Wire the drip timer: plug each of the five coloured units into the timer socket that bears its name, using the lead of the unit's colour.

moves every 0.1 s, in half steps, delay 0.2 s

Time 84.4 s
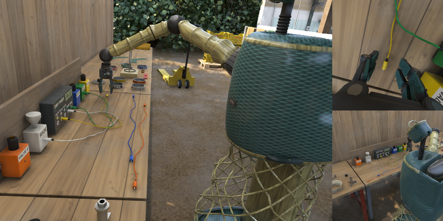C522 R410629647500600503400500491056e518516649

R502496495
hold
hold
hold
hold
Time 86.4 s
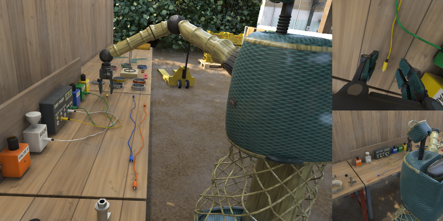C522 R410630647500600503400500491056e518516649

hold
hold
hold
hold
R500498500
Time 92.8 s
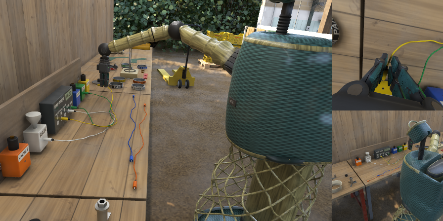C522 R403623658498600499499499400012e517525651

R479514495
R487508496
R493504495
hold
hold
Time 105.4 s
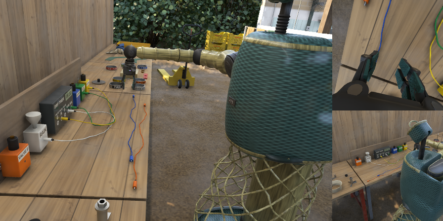C522 R450623655499600503401499486056e570571677

R512518494502500499500e508492503
R506512495e503498501
R502504495
hold
hold
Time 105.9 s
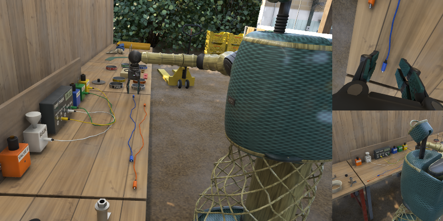C522 R455629656500600504401500489056e574572678

hold
hold
hold
hold
hold
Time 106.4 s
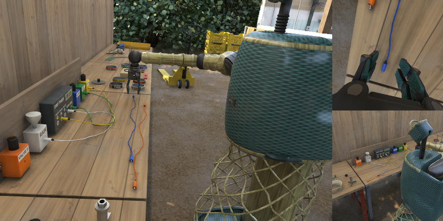C522 R455629655500600504401500489056e574572678

R499504503
hold
R499504503
hold
hold
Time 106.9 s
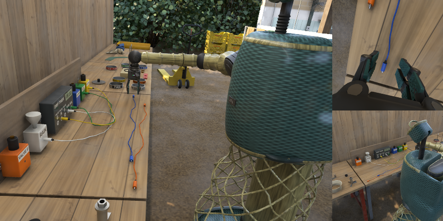C522 R455629655500600504401500489056e574572678

hold
hold
hold
hold
hold
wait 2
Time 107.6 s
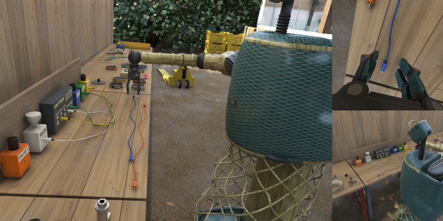C522 R455629656500600504401500489056e574572678

R503498496
R503496494
hold
hold
hold
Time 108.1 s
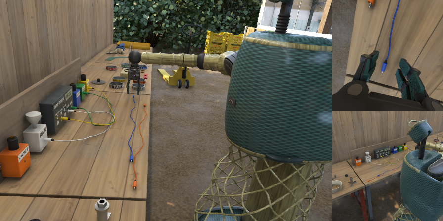C522 R455629655500600503401500489056e574572678

hold
hold
hold
hold
hold
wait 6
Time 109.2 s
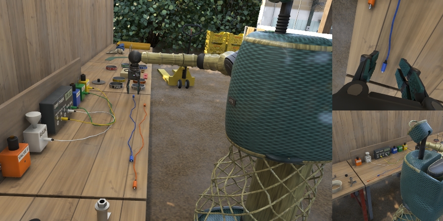C522 R455629655500600504401500489056e574572678

hold
R500502500
hold
hold
hold
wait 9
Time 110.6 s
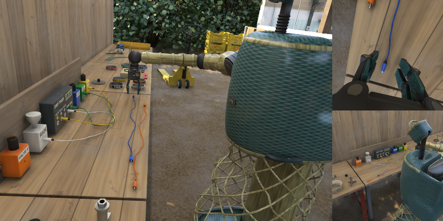C522 R455629656500600504401500489056e574572678

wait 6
R502510499500500500484
R503522501500500500469
R504532503
R503536501
R503532501
R502520499
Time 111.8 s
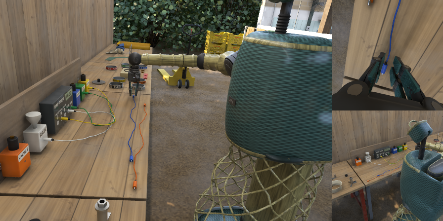C522 R455633656500600504401500489025e574572678

R502512499
R501506497
R501504497
R501504497
R501504497500500500475
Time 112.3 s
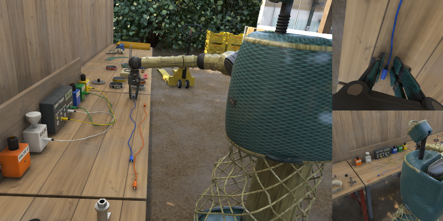C522 R456638656500600504401500489025e574572678

hold
hold
hold
hold
hold
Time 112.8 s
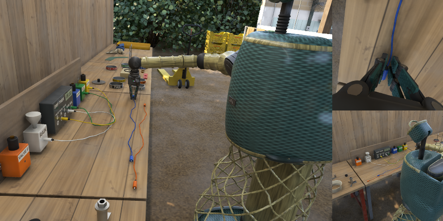C522 R456639656500600504401500489013e574572678

R502486499
R498468496
R491448487500496500500e488492499
R480436474500488500500
R469440458500476500500
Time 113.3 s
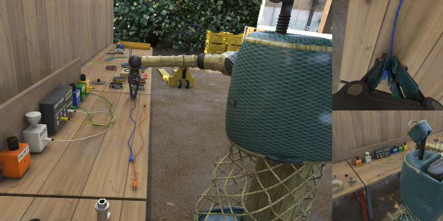C522 R455634656499600503401500489012e573571678

R458448445502462499500
R451462436500452500500
R449474432500446500500
R451484433500444500500
R449488432498442501500
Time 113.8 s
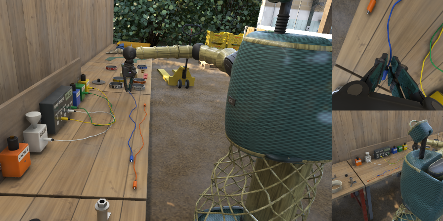C522 R444621643499600503409501458012e557546675

R448494435498442501500
R448498435499444503500e433454463
R447502437499444503500e435468462
R447504442498442501500e434474460
R444506444498442501500e432480456
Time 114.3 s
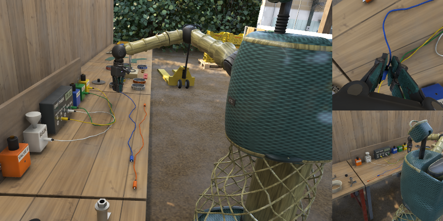C522 R430619624498600502445501417012e537525664

R440512446498444501500e433486454
R434518447498448501500e425494447
R429522451498456501500e426498444
R430530460498470501500e427504443
R436530468501486502500e440510450
